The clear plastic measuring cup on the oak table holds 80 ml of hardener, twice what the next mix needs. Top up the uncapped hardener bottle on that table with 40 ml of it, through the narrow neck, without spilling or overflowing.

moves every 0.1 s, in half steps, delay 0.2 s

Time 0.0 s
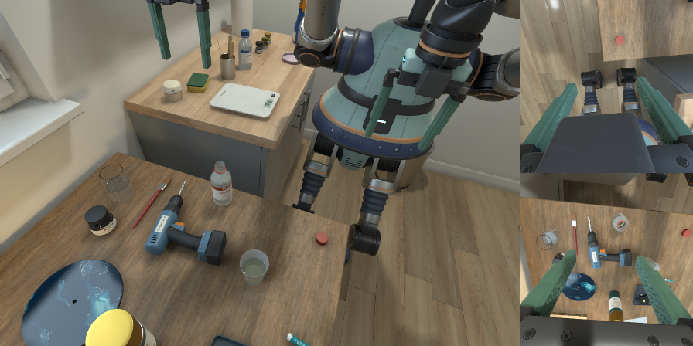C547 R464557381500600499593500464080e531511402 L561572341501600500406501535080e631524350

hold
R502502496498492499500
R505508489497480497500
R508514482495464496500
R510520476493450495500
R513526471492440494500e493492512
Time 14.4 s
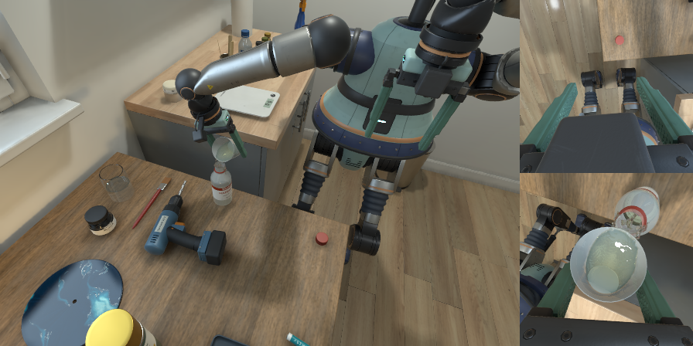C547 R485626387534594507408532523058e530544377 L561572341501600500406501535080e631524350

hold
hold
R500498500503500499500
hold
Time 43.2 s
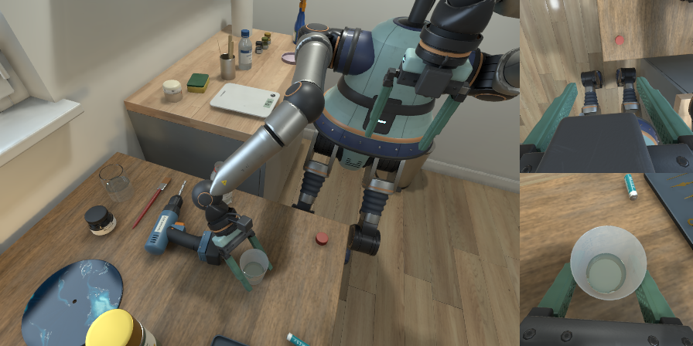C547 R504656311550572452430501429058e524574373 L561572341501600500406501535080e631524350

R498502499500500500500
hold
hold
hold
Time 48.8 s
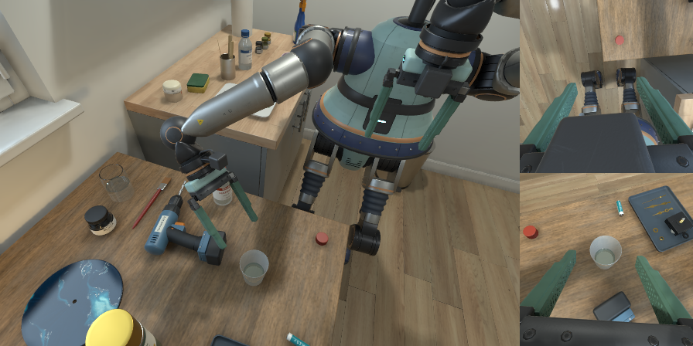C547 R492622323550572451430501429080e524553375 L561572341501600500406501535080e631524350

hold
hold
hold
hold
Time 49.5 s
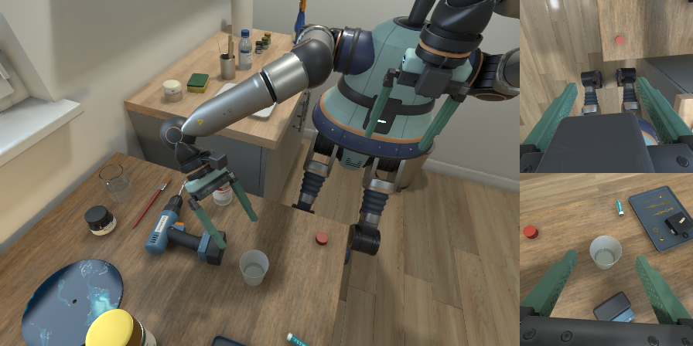C547 R492622323550572451430501429080e524553375 L561572341501600500406501535080e631524350

done
